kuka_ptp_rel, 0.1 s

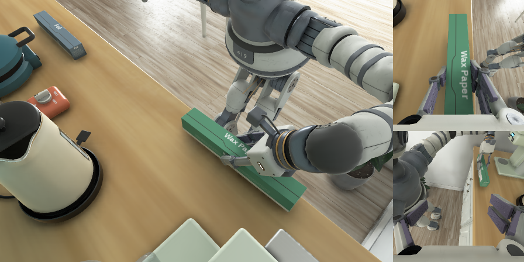R joints 147 62 104 111 -30 -76 147, 284 -100 1134, -2 79 -61, 99 11 11, 120. L joints -40 114 -105 82 138 88 -68, 434 283 967, 4 -65 -76, -100 -5 -1, 44. Torso joints 385. Camera 675 460 1449, -36 -47 -81, -74 67 -6

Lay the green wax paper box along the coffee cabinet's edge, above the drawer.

R: PTP_REL {A1 0.04, A2 -0.05, A3 0.01, A4 0.04, A5 -0.01, A6 0.04, A7 0.07}
L: PTP_REL {A1 -0.30, A2 -0.61, A3 -0.03, A4 -0.35, A5 -0.06, A6 0.59, A7 -1.22}
L: GRIP(42.2)
